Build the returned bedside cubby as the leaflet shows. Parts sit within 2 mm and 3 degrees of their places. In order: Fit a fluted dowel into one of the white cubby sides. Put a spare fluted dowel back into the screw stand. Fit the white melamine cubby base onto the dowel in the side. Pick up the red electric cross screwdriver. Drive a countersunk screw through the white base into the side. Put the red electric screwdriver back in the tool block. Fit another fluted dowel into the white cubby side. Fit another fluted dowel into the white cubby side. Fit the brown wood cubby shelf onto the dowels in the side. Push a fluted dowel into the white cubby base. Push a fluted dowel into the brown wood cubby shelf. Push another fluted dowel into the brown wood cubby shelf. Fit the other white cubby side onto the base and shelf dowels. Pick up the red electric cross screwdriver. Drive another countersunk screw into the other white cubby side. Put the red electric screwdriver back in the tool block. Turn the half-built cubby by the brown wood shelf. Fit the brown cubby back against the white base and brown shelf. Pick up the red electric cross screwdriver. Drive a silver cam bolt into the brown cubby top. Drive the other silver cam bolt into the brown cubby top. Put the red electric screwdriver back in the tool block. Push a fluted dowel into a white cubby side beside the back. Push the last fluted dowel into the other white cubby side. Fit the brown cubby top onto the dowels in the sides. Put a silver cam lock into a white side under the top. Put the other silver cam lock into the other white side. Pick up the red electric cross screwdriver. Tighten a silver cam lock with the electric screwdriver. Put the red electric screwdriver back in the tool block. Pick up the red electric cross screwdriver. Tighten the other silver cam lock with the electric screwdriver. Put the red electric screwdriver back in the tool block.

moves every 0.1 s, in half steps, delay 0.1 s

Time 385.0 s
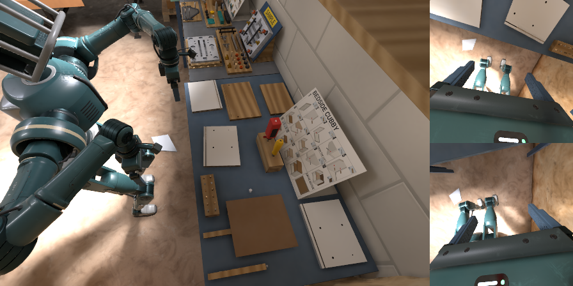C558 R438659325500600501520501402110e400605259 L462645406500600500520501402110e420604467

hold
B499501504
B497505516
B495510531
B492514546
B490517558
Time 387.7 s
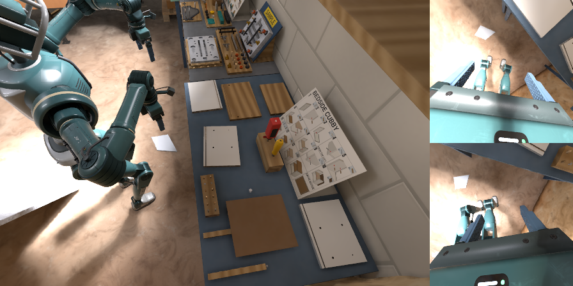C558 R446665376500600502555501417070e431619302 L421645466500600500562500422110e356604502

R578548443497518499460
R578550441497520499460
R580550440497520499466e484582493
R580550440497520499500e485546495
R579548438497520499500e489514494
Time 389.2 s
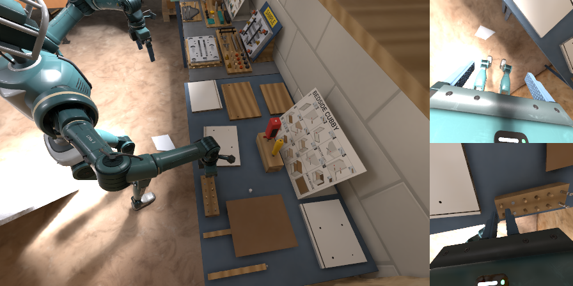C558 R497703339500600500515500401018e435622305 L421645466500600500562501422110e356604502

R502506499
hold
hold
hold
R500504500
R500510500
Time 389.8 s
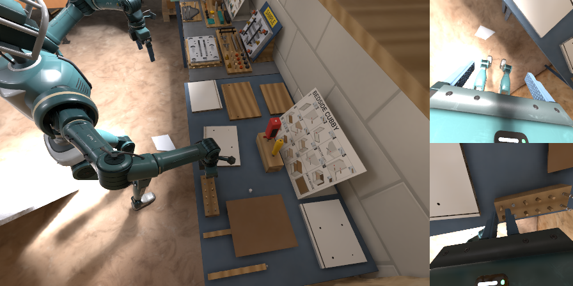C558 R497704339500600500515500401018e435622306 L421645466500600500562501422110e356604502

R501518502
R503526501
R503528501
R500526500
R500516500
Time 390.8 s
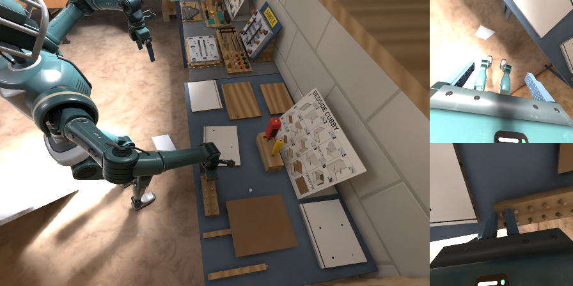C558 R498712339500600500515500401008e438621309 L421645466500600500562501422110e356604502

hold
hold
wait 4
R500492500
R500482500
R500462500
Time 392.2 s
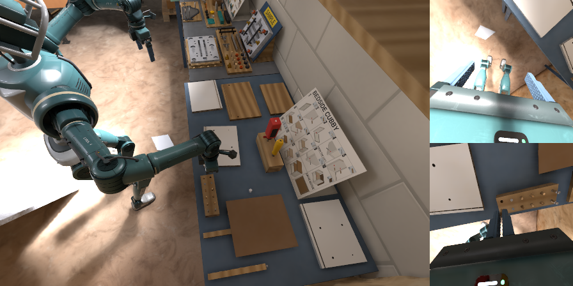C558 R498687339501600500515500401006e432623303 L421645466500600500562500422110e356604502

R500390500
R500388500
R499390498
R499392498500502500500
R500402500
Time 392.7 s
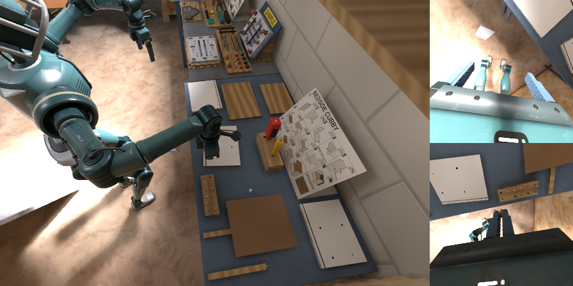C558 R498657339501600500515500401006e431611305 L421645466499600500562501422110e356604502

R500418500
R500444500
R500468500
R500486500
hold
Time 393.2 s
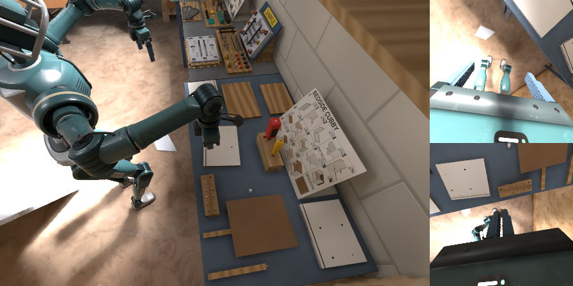C558 R498643339501600500515500401006e431603308 L421645466500600500562501422110e356604502

hold
hold
hold
hold
R502502499
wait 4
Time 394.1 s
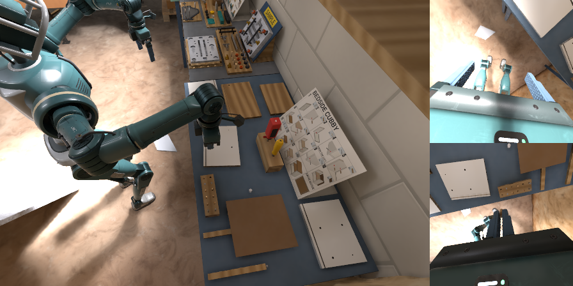C558 R498643339500600500515500401006e431603308 L421645466500600500562501422110e356604502

R500502504501502502500
R502504510504506505500
R503506518507508508500
R504506526513512510500
R505508535516518513500e514486525
R506508543521524515500e516482530
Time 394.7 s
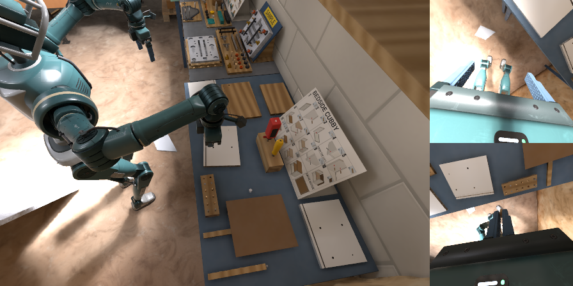C558 R498645344494600507507508401006e434601312 L421645466500600500562501422110e356604502

R507504551526530518500e518490529
R510500563536538520500e520502524
R514492578547550522500e514514509
R518480590560562521500
R523468590567566516500
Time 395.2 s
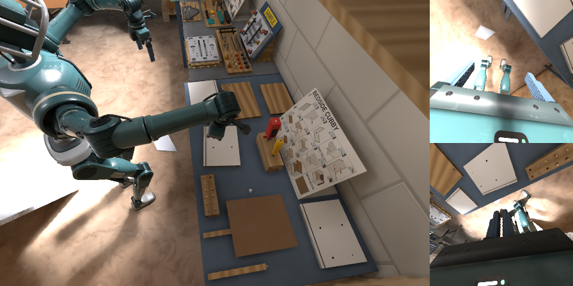C558 R502644364486585550461542418006e437602316 L421645466500600500562501422110e356604502

R524462577563562507500
R520460561554550500500e471550443
R517464547544538497500e473544455
R515468537533530496500e480538467
R514472529526524496500e487532477
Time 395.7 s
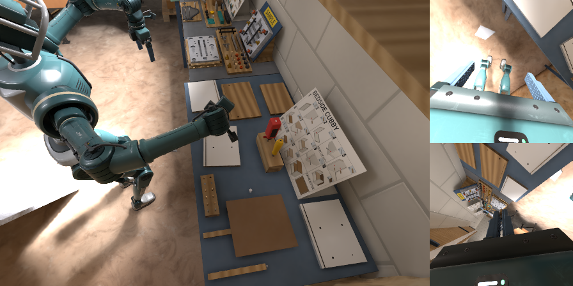C558 R506634378511555583434566464006e431614303 L421645466500600500562500422110e356604502

R511476523522520496500e489526483
R510478520519516494500e490526485
R509480516515514494500e494520490
R509484512513510495500e495512493
R506488509511508496500
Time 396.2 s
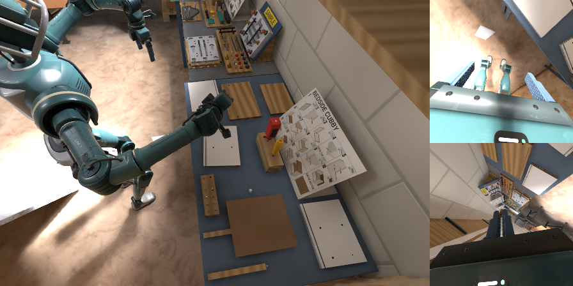C558 R509628383527539588433573488006e429620300 L421645466500600500562501422110e356604502

R505490507507506497500
R504492505504504499500
hold
hold
hold
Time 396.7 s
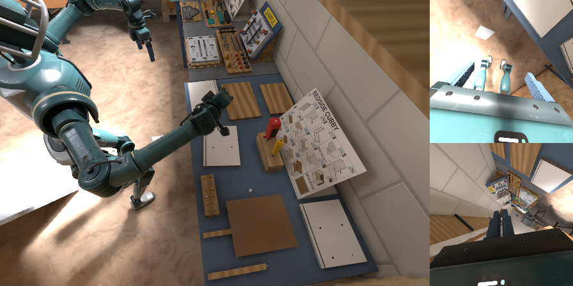C558 R510626385531534589434575494006e429621300 L421645466500600500562501422110e356604502

B500498501
B499494505
B499488511
B498481517
B498476521
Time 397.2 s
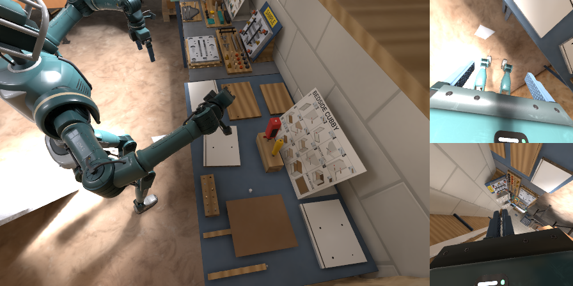C558 R513626386528534590434575492006e434621298 L421645465500600500564500423110e355604499

B497472525
B497469528
B497466530
B498465531
B497465531
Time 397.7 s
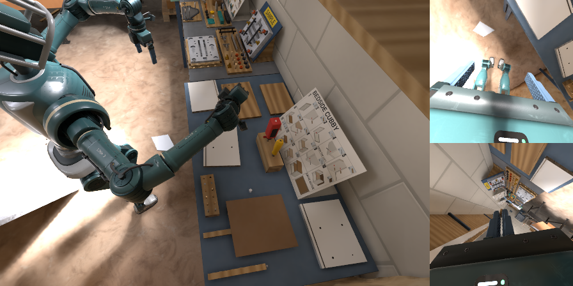C558 R523626391519534592436575485006e454621296 L423645460500600500572500431110e354604486

B497466531
B497468529
B498471526
B498475522
B498479518
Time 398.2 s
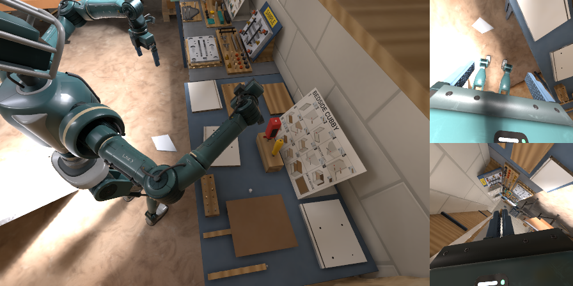C558 R532626397509534593437575478006e473621295 L426645455499600500579501439110e354604474

B498485514
B499491508
hold
hold
R498500501
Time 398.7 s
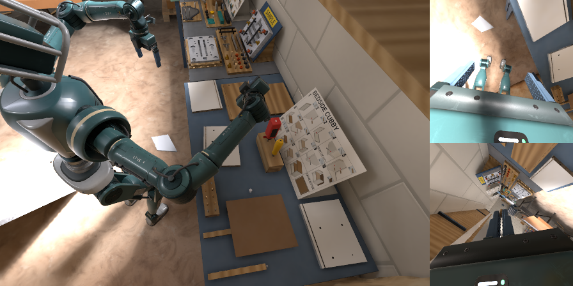C558 R534626399506534594438575477006e478621295 L427645454499600500581501441110e355604471

hold
hold
hold
R497504497497498499512
R492512490496494495500
R480526478490486491500
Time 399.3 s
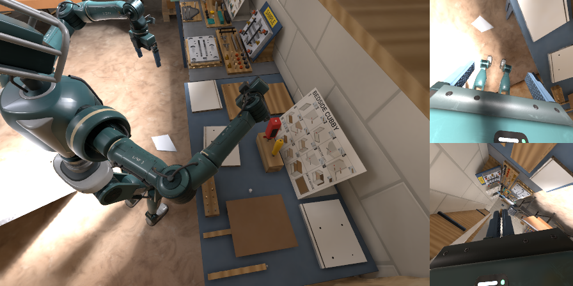C558 R534627398506535593439575475014e478621294 L427645454499600500581501441110e355604471

R470542467483476485500
R457558452475468480500
R451572442471462477500
R450576438469458476500
R449578436468458474500
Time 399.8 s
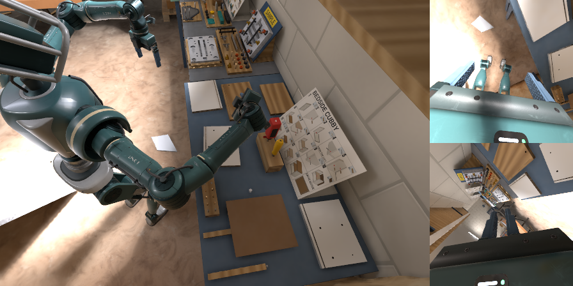C558 R522644385488556582467575443018e473615290 L427645454499600500581500441110e355604471

R448576435468458474500
R448576435468458474500
R450576434466458475500
R452576433466458475500
R452576433468458474500
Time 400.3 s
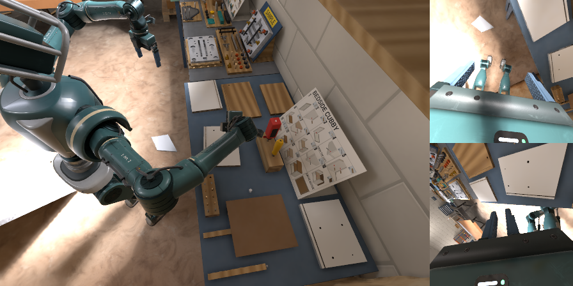C558 R509665367479581554512557419018e467607286 L427645454499600500581501441110e355604471

R454574432468458474500
R456572433468458474500
R456572433466458475500e482462503
R456570433469460476500e485462510
R459570435469460476500
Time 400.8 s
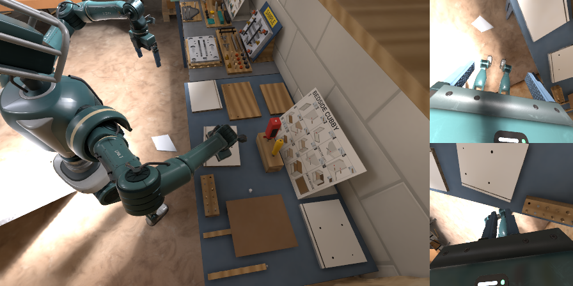C558 R498683351485596523551528419018e461598286 L427645454499600500581501441110e355604471

R464568443471464477500
R471566454477470481500
R479558470484480487500
R489548483491488493500
R496534491
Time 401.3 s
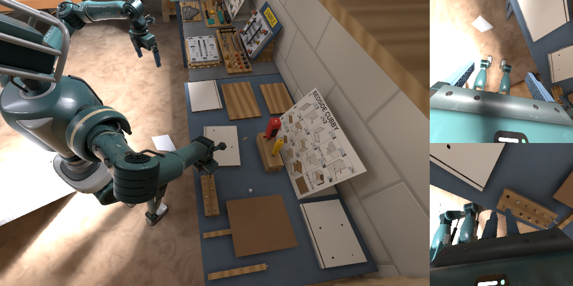C558 R490700339499600501574501433018e464595290 L427645454499600500581501441110e355604471

R499522496
hold
hold
hold
hold
hold
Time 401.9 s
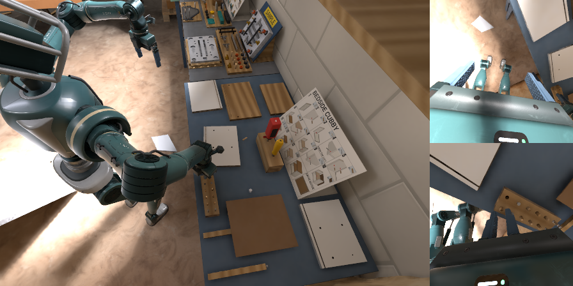C558 R490704338500600500575500434018e465597290 L427645454499600500581501441110e355604471

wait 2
R498502501
R498506501
R498514501
R499522498
R499526498
R500524500
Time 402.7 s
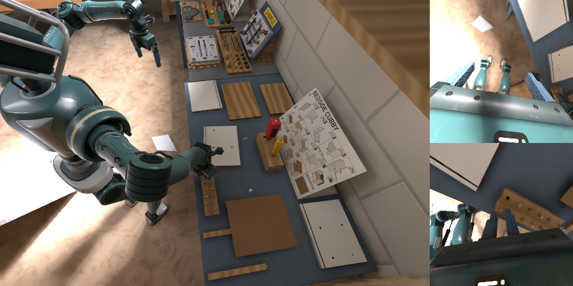C558 R490709338500600500575501434018e467599291 L427645454499600500581501441110e355604471

R500516500499500498500
R500508500
hold
hold
R500500500500500500482
hold
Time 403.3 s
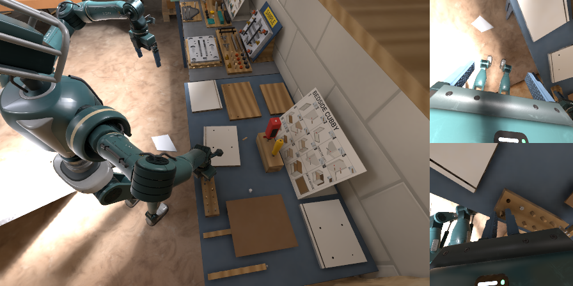C558 R490711338500600500575500434017e468601291 L427645454499600500581501441110e355604471

hold
hold
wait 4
R500496500
R500490500
R500476500
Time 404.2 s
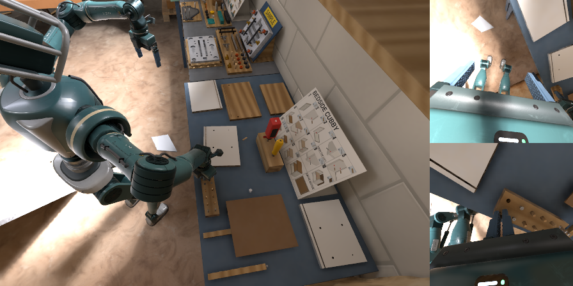C558 R490710338500600500575500434006e468600291 L427645454499600500581501441110e355604471

R501460502
R503446512
R504444526
R507456551
R512472575
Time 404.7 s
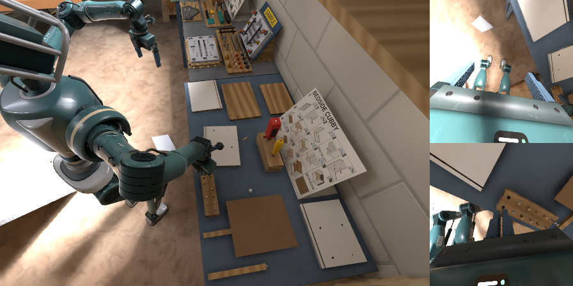C558 R491697344501600500575500434006e465596290 L426645454499600500581501441110e355604471

R516488595
R517498601
R514502583
R512502562
R509500550502498499500
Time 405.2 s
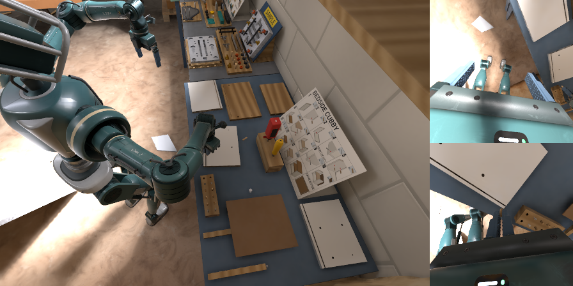C558 R494696366500600500575500434006e478621295 L427645454499600500581501441110e355604471

R508500548
R510502556500500500500e512668551
R511504577e514644589
R513506598e522594614
R514510606e525544613
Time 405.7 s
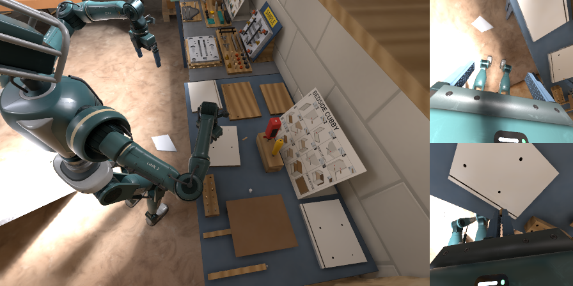C558 R497696382499600501575501434006e483658313 L427645453499600500581501441110e355604471

R516516606499500498500e525510602
R516526595e519496585
R514534578e510500569
R510538552
R506540530
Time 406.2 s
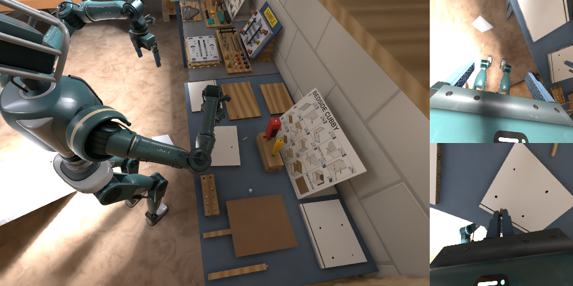C558 R500702406499600499575500434006e486660335 L427646454499600500581501441110e355604471

R503534514
R501524502
R500512500
hold
hold
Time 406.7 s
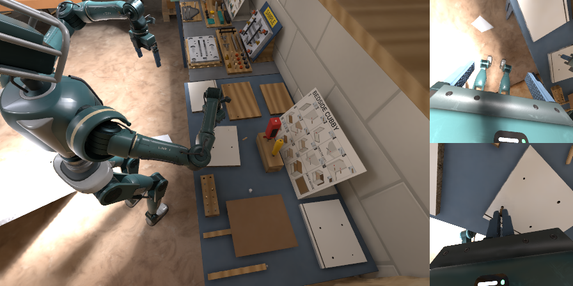C558 R501709409499600500575500434006e486662336 L427645454499600500581501441110e355604471

R501502497
hold
R501508497
R501514497
R501514497
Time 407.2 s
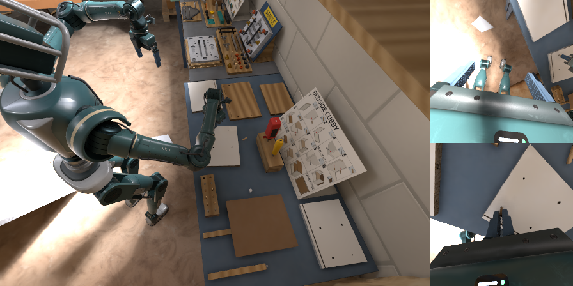C558 R501711409499600500575501434006e486662336 L427645454499600500581501441110e355604471

R499510498
R500506500
R500502500
hold
R500500500
hold
R500504500
R500508500
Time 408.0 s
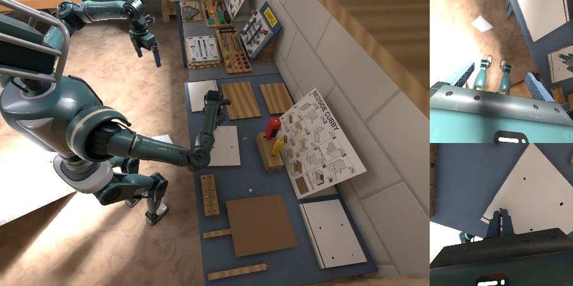C558 R501712408499600500575501433006e485663335 L427645454499600500581501441110e355604471

R500516500
R500520500499498498500
R500520500
R500520500
hold
